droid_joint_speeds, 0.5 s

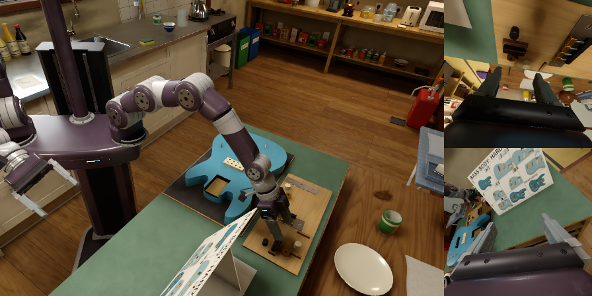R joints -18 -7 36 129 -49 -45 -136, 379 43 1089, 48 72 -49, 64 -68 -37, 94. L joints 52 52 6 78 4 13 -6, 434 669 950, 33 40 -85, -77 64 0, 67. Torso joints 737. Base. Camera 950 356 1684, -77 15 -61, 15 99 6

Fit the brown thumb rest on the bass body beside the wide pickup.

[0.00, 0.00, 0.00, 0.00, 0.00, 0.00, 0.00, 0.00, -0.05, 0.10, 0.04, -0.05, -0.10, -0.10, 0.14, 0.29, 0.000, 0.000, 0.000, 0.000]
